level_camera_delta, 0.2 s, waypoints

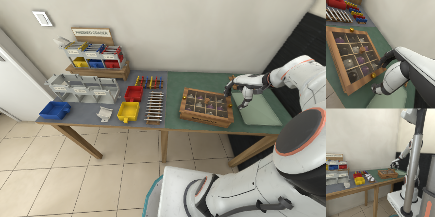R 397 487 464, 8 100 2, -33 1 94, 79, tips 22 16 177, 34 117 178, 9 117 178, -14 57 94, -30 55 84. Base. Camera 614, 0 77 64, 100 0 0

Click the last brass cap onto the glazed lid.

R502501503500488502482t500509500i500488500m500488500r500500500l500500500 B500500500
